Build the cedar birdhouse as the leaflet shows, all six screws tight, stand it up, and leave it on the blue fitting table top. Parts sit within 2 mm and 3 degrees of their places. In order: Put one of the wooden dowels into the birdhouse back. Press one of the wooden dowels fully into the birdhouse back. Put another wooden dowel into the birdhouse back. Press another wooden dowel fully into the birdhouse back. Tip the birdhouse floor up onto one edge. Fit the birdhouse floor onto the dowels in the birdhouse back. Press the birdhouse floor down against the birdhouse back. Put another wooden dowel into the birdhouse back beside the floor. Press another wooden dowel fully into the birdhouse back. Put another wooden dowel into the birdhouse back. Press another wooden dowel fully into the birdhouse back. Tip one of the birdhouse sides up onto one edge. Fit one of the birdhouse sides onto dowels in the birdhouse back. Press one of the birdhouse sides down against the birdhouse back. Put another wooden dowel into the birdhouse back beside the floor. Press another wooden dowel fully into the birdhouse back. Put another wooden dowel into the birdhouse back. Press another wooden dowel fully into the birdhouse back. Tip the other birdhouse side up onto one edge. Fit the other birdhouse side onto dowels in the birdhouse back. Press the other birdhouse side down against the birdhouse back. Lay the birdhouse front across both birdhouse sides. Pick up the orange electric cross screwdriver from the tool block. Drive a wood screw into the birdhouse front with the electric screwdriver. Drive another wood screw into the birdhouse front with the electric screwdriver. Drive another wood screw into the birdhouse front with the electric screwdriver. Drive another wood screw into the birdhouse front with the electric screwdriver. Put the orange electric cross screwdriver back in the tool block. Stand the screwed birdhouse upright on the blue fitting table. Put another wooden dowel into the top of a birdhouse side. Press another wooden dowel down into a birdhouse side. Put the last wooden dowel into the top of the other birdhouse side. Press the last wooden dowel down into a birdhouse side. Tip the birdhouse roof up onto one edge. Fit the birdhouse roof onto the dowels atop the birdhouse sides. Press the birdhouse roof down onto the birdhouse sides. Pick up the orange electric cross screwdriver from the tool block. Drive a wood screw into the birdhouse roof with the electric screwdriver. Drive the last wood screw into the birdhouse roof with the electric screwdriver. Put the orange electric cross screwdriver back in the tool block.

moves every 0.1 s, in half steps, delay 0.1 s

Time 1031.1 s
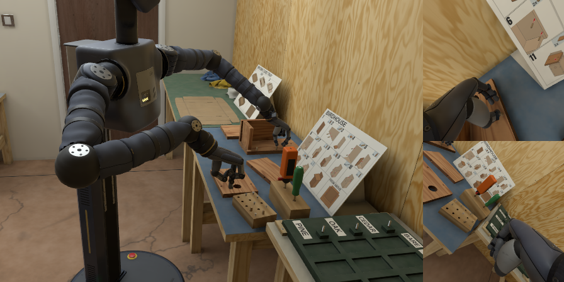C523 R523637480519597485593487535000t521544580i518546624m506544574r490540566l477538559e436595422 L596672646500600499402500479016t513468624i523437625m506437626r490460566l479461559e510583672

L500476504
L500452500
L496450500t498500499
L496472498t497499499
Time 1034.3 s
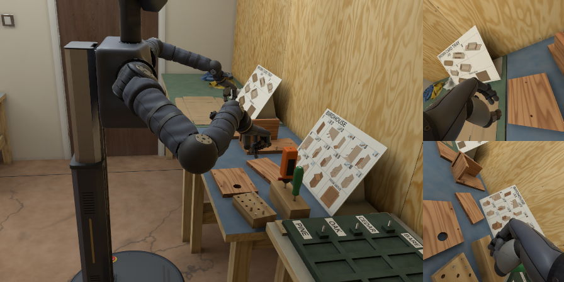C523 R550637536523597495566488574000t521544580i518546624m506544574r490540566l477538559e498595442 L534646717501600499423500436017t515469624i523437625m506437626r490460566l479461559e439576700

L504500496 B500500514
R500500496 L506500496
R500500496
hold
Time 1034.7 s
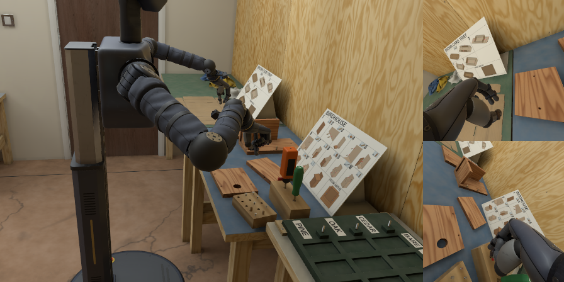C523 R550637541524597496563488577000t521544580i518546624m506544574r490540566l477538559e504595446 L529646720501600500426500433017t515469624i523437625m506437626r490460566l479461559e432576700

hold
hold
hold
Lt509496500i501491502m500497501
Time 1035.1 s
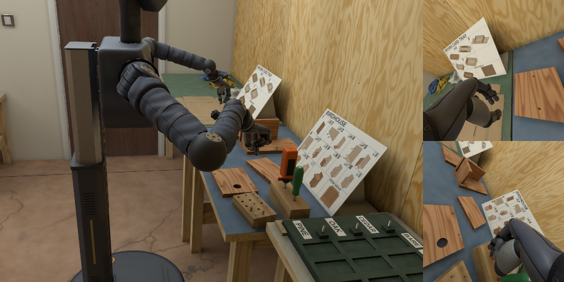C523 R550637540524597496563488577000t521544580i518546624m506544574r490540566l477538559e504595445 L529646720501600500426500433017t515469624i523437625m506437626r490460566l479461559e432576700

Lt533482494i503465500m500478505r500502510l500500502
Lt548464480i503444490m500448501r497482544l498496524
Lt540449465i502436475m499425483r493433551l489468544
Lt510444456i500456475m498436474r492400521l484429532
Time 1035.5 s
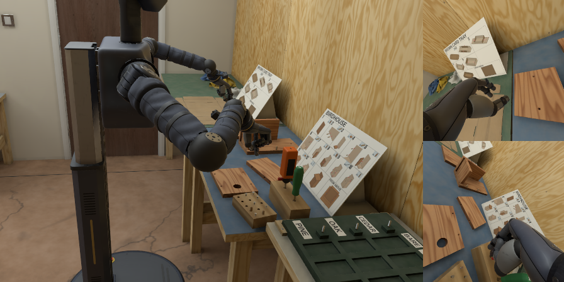C523 R550637540524597496563488576000t521544580i518546624m506544574r490540566l477538559e504595445 L529645720501600500426500433034t557446614i527393622m507401630r489456596l476462574e432576700

Lt493460466i500477482r495418492l483422501
Lt492482485i500494495m499489491r499460481l489456489
Lt495496498i497505505m499500500r500487490
Lt498511509i491534523m499527516r501512508l500502501
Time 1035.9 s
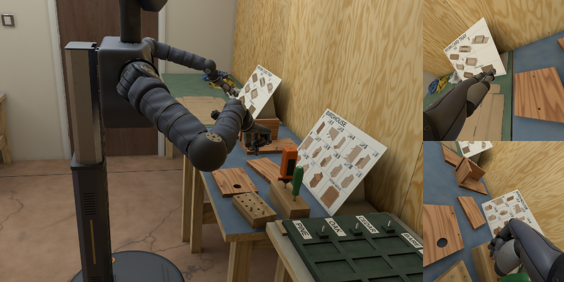C523 R550637540524597496563488576000t521544580i518546624m506544574r490540566l477538559e504595445 L529646720501600500426500433029t561399576i527359601m505351606r483361603l461384592e432576700

Lt490525513i491566527m499579512r503562517l504531512
Lt479538509i494575517m502598474r506596489l512567498
Lt467545497i499557503m503572454r507580455l515570470
Lt475533493i500528497r503538450l508543460
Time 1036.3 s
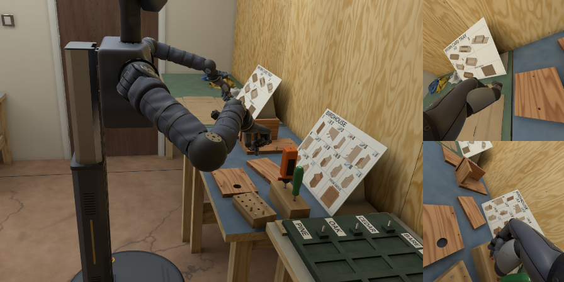C523 R550637540524597496563488576000t521544580i518546624m506544574r490540566l477538559e504595445 L529646720501600500426500433000t543428589i516431629m504445604r488441608l473436600e432576700

Lt485518495l506511469
Lt493507497i500503499m500501494l503501491
L500500498t498502498i500503499r500500497l501500495
R508506506502506502500 L508500482498496500500t498502498i500505499
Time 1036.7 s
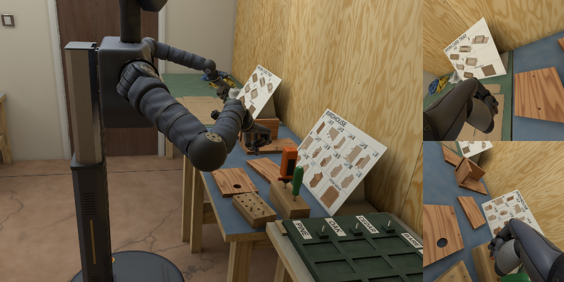C523 R550637540524597496563488577000t521544580i518546624m506544574r490540566l477538559e504595445 L529646720501600500426500433000t523454582i517448626m506456576r490460568l477462562e432576700

R520514512502514504500 L519500460496490502500
R534524521504522508500 L532500435494484502500
R543532527506530510500 L540500415494478502500
R549536531506534512500 L544500405492476504500
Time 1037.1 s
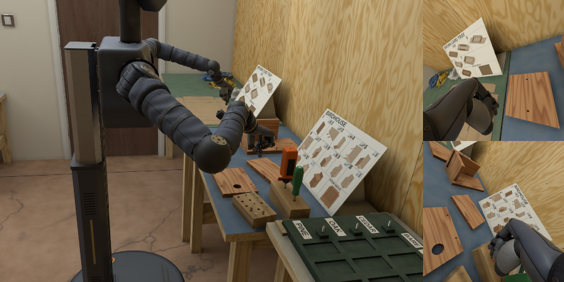C523 R555641544519598496572489568000t521544580i518546624m506544574r490540566l477538559e507598449 L534645710500600496432498427000t521456580i517453624m506456575r490460566l478461560e436577700

R549536533506534512500 L544500401492476504500
R547534533506534512500 L544500401492476504500e578504484
R547534531506534510500 L544500401492474504500e583506478
R549536531506534510500 L544498401492474502500e585508472
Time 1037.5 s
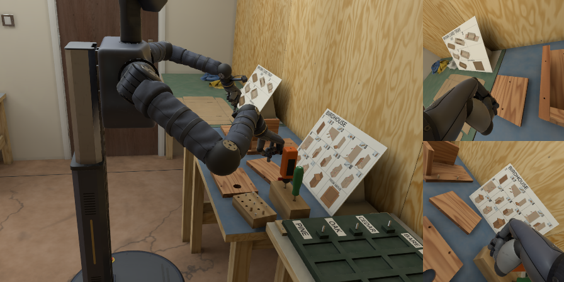C523 R565649551508600497588494547000t521544580i518546624m506544574r490540566l477538559e514606462 L543646689499600491446492416000t521456580i517453624m506456575r490460566l478461560e452579698

R549536531506534510500 L544502399490476504500e585510466
R549536533506534510500 L544502401490476504500e585510460
R549536531506534510500 L544500401492476504500e587508452
R549534531508534510500 L544500401492474504500e585506446
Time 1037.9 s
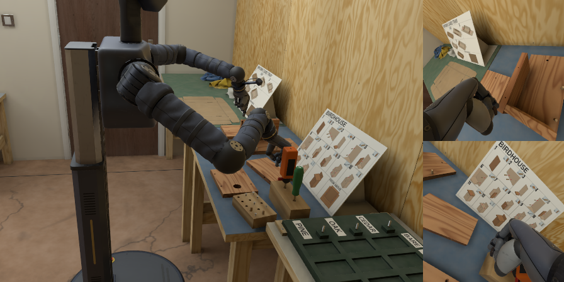C523 R575657558499600500597501524000t521544580i518546624m506544574r490540566l477538559e519612475 L553646668500599484463485408000t521456580i517453624m506456575r490460566l478461560e470581691

R547534531508536510500 L544498401490474502500
R547536531506534512500 L542500401492476502500
R547534531506534512500 L542500401492476504500
R547534531506534510500 L540506405492476504500
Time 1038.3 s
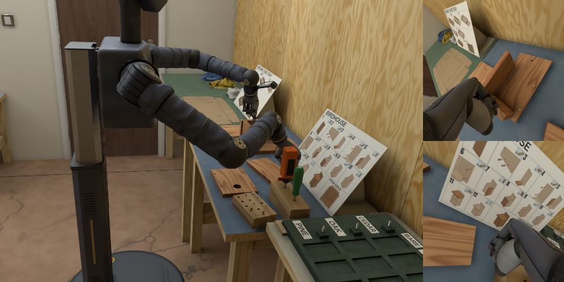C523 R585664565491599506600509499000t521544580i518546624m506544574r490540566l477538559e523615490 L562646646501598478481479404000t521456580i517453624m506456575r490460566l478461560e487583679

R547534529506534510500 L538512411492478502500e558512427
R539530525504528508500 L532534429494482502500e544518435
R530522521504522506500 L523556449494486500500e529532447
R518512512502512502500 L513582468496492500500e515542460
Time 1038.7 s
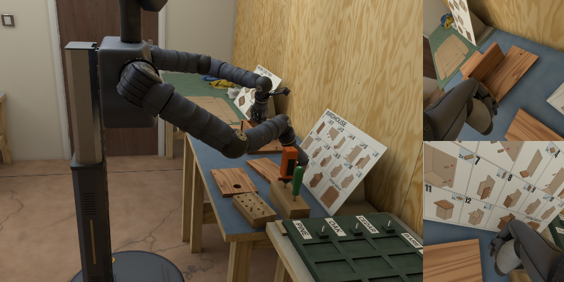C523 R594671571485598512596518477000t521544580i518546624m506544574r490540566l477538559e525615507 L570651629503596473496473404000t521456580i517453624m506457575r490460566l478461560e500586663

L506596482498496500500e509546466
L502588490
L502568492
L502538496
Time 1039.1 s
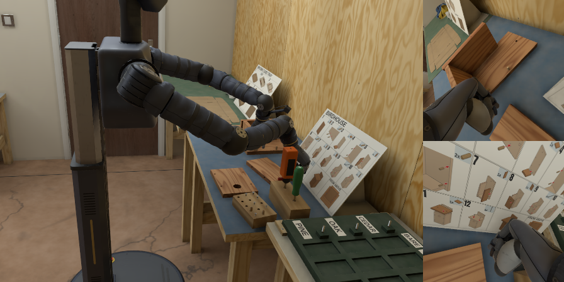C523 R596672572485598513595518474000t521544580i518546624m506544574r490540566l477538559e525614511 L572669625503596472499472404000t521456580i517453624m506457575r490460566l478461560e502596655

L500514500
L498502502500498500500
hold
hold
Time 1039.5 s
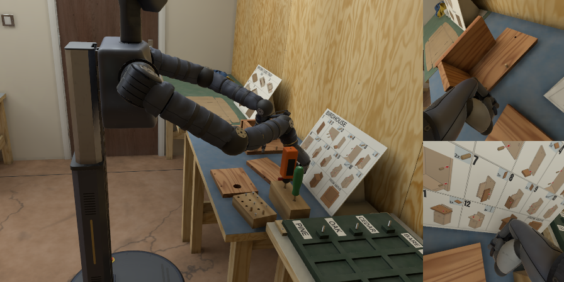C523 R596672572485598513595518474000t521544580i518546624m506544574r490540566l477538559e525614511 L572672625504596472499472404000t521456580i517453624m506457575r490460566l478461560e502598654

hold
hold
L500498500
hold
hold
L500498500
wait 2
L500500502
hold
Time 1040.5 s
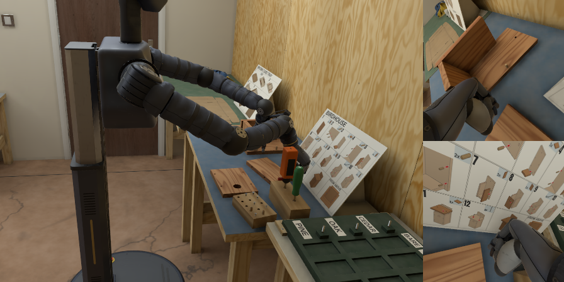C523 R596672572485598513595518474000t521544580i518546624m506544574r490540566l477538559e525614511 L572672625504596472499472404000t521456580i517453624m506457575r490460566l478461560e502598654

R500506500500502500500 L500506500
R498522502 L498522498
R496536504 L498536498
R496540504 L500540498
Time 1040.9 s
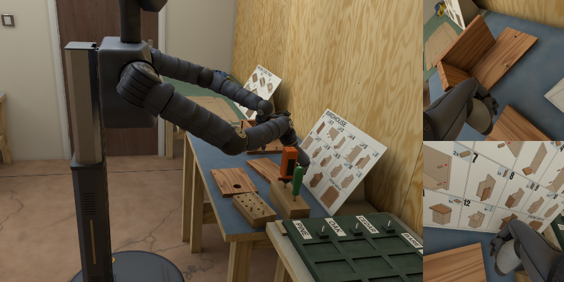C523 R596674572485598514595518473000t521544580i518546624m506544574r490540566l477538559e525615512 L572674625504596472500472404000t521456580i517453624m506457575r490460566l478461560e502599653

R498534506502500500500 L500532496
R496520508 L502518494500502498500
R496506510 L504508490
R494500512 L504502488500500500500
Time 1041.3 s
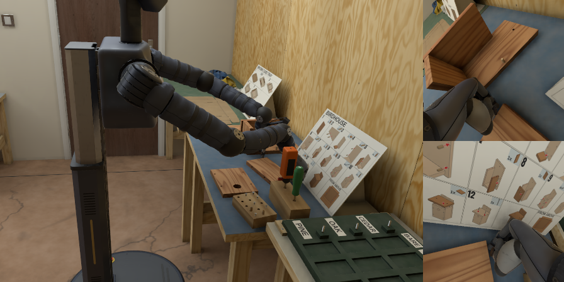C523 R595681573485598514595519473000t521544580i518546624m506544574r490540566l477538559e523617514 L572680624504596472499472404000t521456580i517453624m506457575r490460566l478461560e502603651

R496498510 L502498490
R496494508i499502501e504492502 L502492494
R496484506 L500482494
R494464502 L496466494
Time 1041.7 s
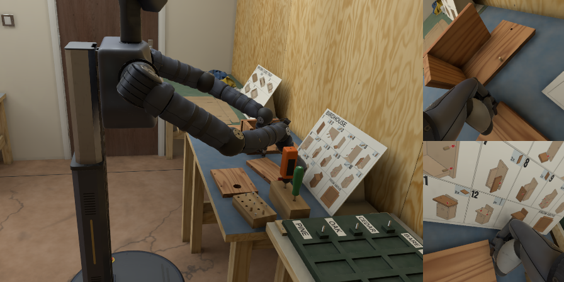C523 R594680575485598514595518473000t521544580i517549625m506544574r490540566l477538559e523617515 L573680623504596472499472404000t521456580i517451625m506457575r490460566l478461560e503603649

R490450498 L492452494e499474522
R488444496i500498499 L490444494e501468524
R486444496 L486442492
R482444494 L482444492
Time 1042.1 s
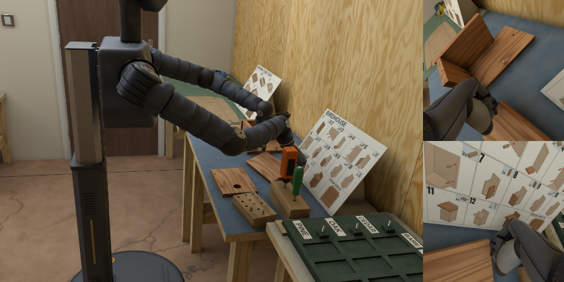C523 R593672574485598514595518473000t521544580i517552626m506544574r490540566l477538559e525615511 L571672622504596472499472404000t521456580i517451625m506457575r490460566l478461560e503598653

R476446491i500497499 L478446489
R470452487i501495499 L472450485i500502499
R466460487500500500500 L466458483500500498500
R466470487504500494500e495502460 L468470483502500492500
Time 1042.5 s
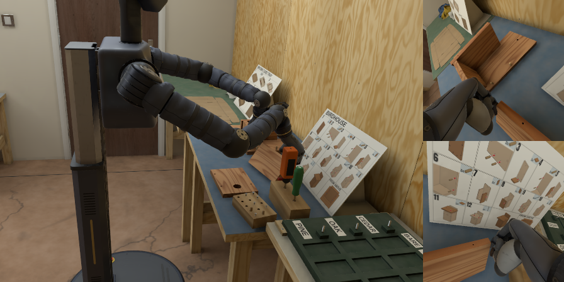C523 R588661572486598514595518473000t521544580i517552626m506544574r490540566l477538559e525614505 L566661620504596472499472404000t521456580i517451625m506457575r490460566l478461560e502594658

R470482491506500488500i501493498e491506458 L474482487506500486500i500499500
R480492496508500482500i501493497 L484490490508500482500
R490496500508500482500i501492497 L492496494506500482500
hold
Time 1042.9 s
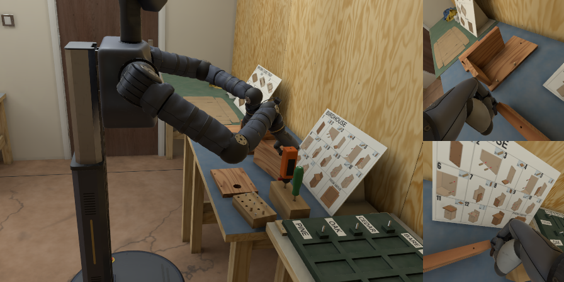C523 R583657570494598518596511473000t521544580i517550625m506544574r490540566l477538559e524615497 L561657618512596476497476403000t521456580i517451625m506457575r490460566l478461560e499592661

Ri500496499
Ri501496499
Ri501494498 Li500501500
hold
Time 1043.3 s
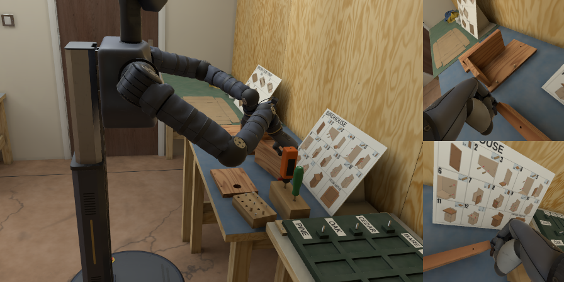C523 R583657570498598520596507473000t521544580i517549625m506544574r490540566l477538559e523616495 L561657618517596477496477403000t521456580i517451625m506457575r490460566l478461560e499593662

R498498502i501494498 Li500502499
Li501505498
hold
Li501503499
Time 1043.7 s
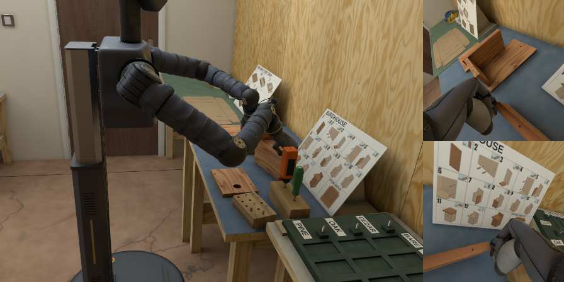C523 R583657570498598520596507473000t521544580i517547624m506544574r490540566l477538559e523616495 L561657618517596477496478403000t521456580i517450625m506457575r490460566l478461560e499593662

L500498494500502498500
Li500502499
Ri501496499
hold
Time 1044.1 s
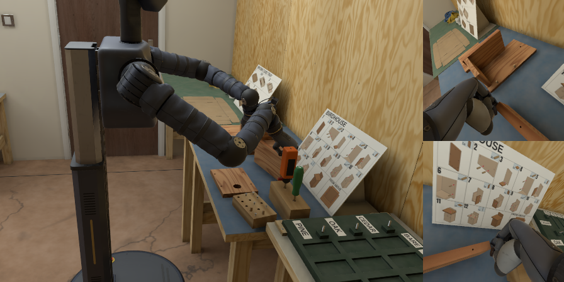C523 R583657570498598519596507473000t521544580i517547624m506544574r490540566l477538559e523616495 L561657618517596477496478403000t521456580i517451625m506457575r490460566l478461560e499593662

hold
Ri500497499 Li500502499
Li500501499
hold
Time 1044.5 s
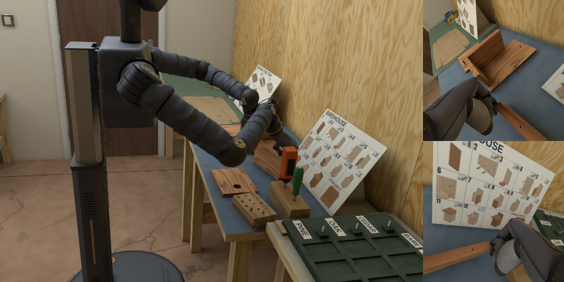C523 R583657569498598519596507473000t521544580i518547624m506544574r490540566l477538559e523616495 L561657618517596477496478403000t521456580i517451625m506457575r490460566l478461560e499593662

L502496496500500500500
Li500500499
R498500504502498498500 L500498496
R498502504 L500500496500502496500i500499500
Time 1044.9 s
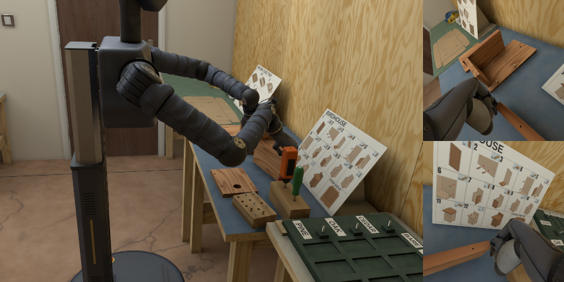C523 R583657570498598519596507473000t521544580i517548625m506544574r490540566l477538559e523616495 L561657618517596478496478403000t521456580i517451625m506457575r490460566l478461560e499593662

R496506502502500496500 L500504496
R496510502 L500506498500500498500
R498512504 L500506498
R500510504 L500506496i500499500
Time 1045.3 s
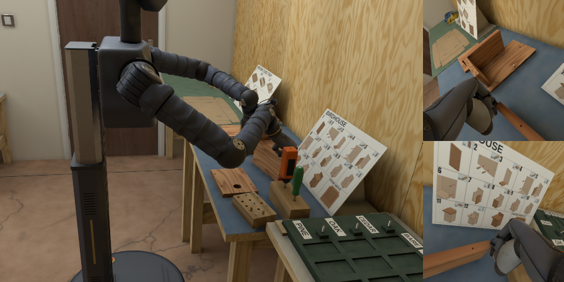C523 R583658570500598520596506473000t521544580i517548625m506544574r490540566l477538559e522617494 L561658618518596478495478402000t521456580i517450625m506457575r490460566l478461560e499593662

R498506504
hold
Li500499500
hold
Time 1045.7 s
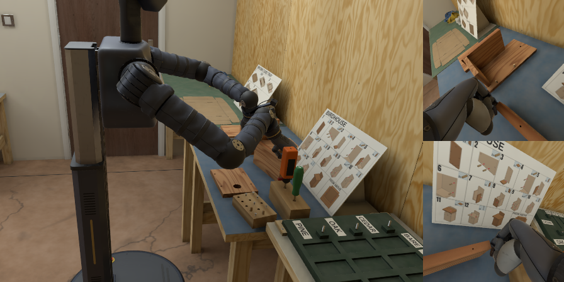C523 R583660570500598521596505473000t521544580i517547624m506544574r490540566l477538559e522618494 L561659618518596478496479402000t521456580i517450625m506457575r490460566l478461560e499594662

L502500498
R500502502i500498499
R500500498 L500500502
R502498494 L498498506i499499500
R504494490 L496494510
R504484488i500499500 L494484512e498482512
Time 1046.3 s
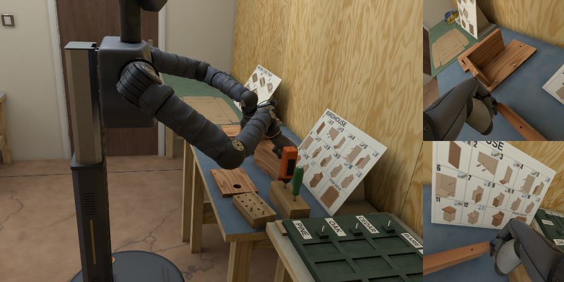C523 R583660569500598521596506473000t521544580i518545623m506544574r490540566l477538559e522618494 L561659618518596478495478402000t521456580i517451625m506457575r490460566l478461560e498594663

R502468490i499503501 L496468510i499498501e498480512
R502458494i500501501 L498458504i500498501e500480508
R502458498i500503501 L498458500i500499500e500478508
R500468500 L500468500i500501500e502482504
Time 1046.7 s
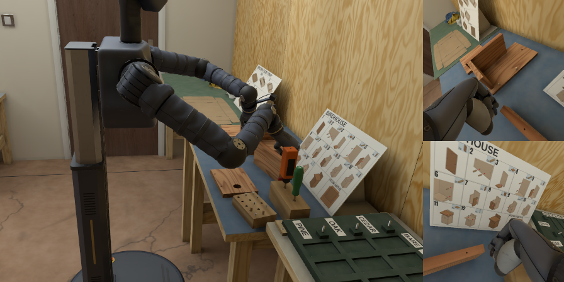C523 R584654567500598521596505473000t521544580i517546624m506544574r490540566l477538559e523616492 L560653620518596478495478403000t521456580i517451625m506457575r490460566l478461560e498590665

R500484500 L500484500i500501500e500494502
hold
R500500500
hold
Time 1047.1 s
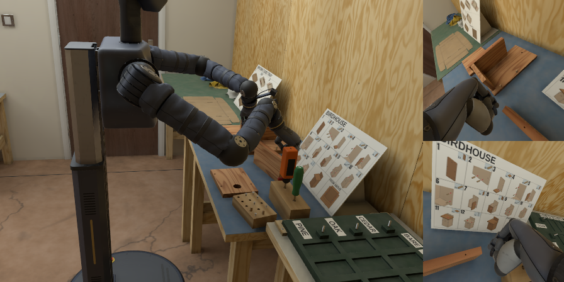C523 R584650567500598521596506473000t521544580i518546624m506544574r490540566l477538559e524614492 L560649620518596478495478402000t521456580i517453624m506457575r490460566l478461560e498588666

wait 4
Lt500500502i500497501
Lt499500513i499484504m499500509
Lt497515535i499466504m499490530
Lt495543541i504454501m499462546l501500500
Lt495554528i505461498m500446540
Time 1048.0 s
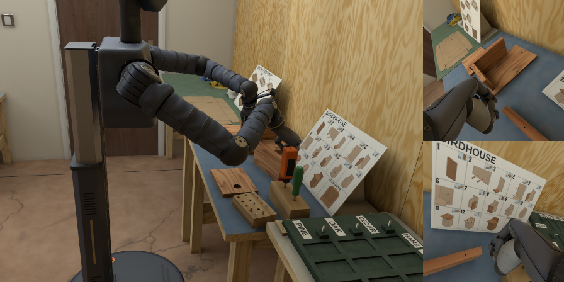C523 R584650567500598521596506473000t521544580i518546624m506544574r490540566l477538559e524614492 L560649620518596478495478402004t519461605i516431629m505453596r490460566l478461560e498588666

Lt497539510i504473496m501453519
Lt499519499i504486496m501470503
Lt500507498m501486499
hold
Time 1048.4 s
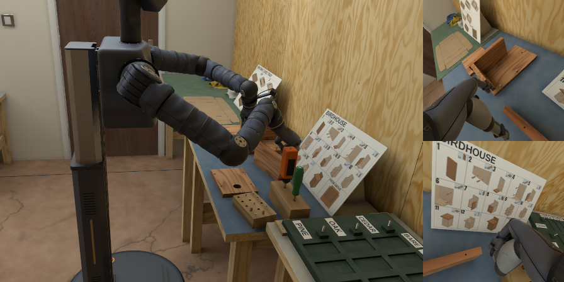C523 R584650567500598521596506473000t521544580i518546624m506544574r490540566l477538559e524614492 L560649620518596478495478402096t515509624i522396625m506398625r490460566l478461560e498588666

hold
R494480492500498500500 L502500494504508500500t500491501i500510501m500507500
R488460484 L506502486506518500500t500483501i500516501m500512500
R485438476498496500500 L513500478508528500500t500484501i500515501m500512500
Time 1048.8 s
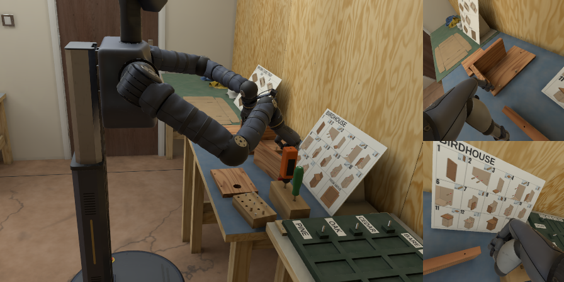C523 R583647566500598521596506474000t521544580i518546624m506544574r490540566l477538559e524614491 L560649619517596479491480402092t515507624i524401625m506398625r490460566l478461560e498588665

R481424470498494500500e509468468 L515500472508534500500t500487500i500513500m500512500
R475420463498494500500e507464462 L515498468510536500500t500486500i500513500m500512500
R471430457498494500500 L515500470510538502500t500485500i500512500m500512500
R465448449498492500500 L517500468510538502500t500487500i500512500m500512500
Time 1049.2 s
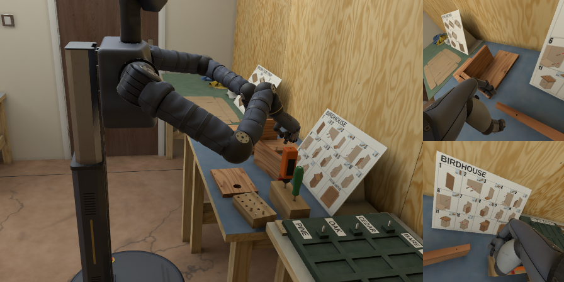C523 R579632559500598519597505477000t521544580i518546624m506544574r490540566l477538559e525608485 L563649614512598482468486406056t515488624i524419625m506414625r490460566l478461560e500587662

R457468439496490500500 L517498468510538500500t500492500i500505500m500512500
R452486429496488500500 L515498468510538500500t500498500i500505500m500510500
R450496423496486500500 L515498468510538500500t500498500i500503500m500505500e510484486
R448500423496486500500 L515500470510538500500i500502500m500501500
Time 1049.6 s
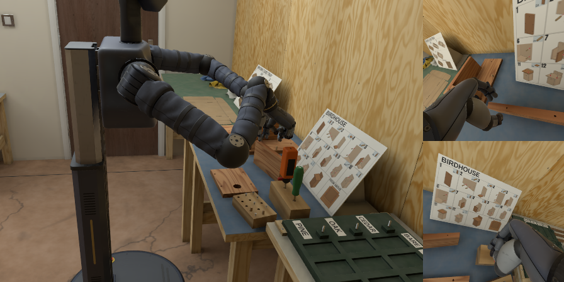C523 R570626546499598517599503485000t521544580i518546624m506544574r490540566l477538559e521606472 L567649607506599487443492418035t515478624i524428625m506428625r490460566l478461560e503585659

R450500427496488500500 L515500470510538500500t501486497i499507499m500505498r500500498l501499498
R457500439498490500500 L515500470510536500500t500497500i500502500m500502500r500500499l501500500
R469498455498492500500 L515500468510536500500t500490498i500506499m500506499r500500498l501500498
R483500476 L515500468510538502500t499507501i501497500m500498501r500500501l500500501
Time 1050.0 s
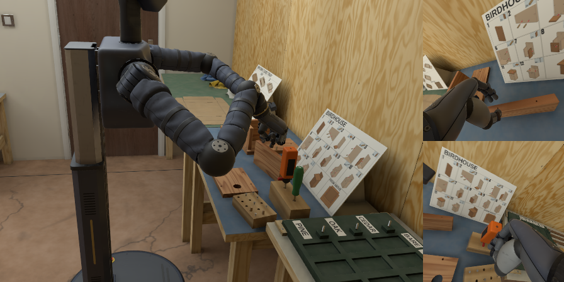C523 R560626531499599515600502493000t521544580i518546624m506544574r490540566l477538559e510603454 L570649601502600493423498437024t516471623i523433625m506431624r490460565l479461559e505583655

L515502472510536502500m500498501
L513504478508530500500i500496501e506492488
L508506482504522500500e504494492
L504502490502512500500e502496496
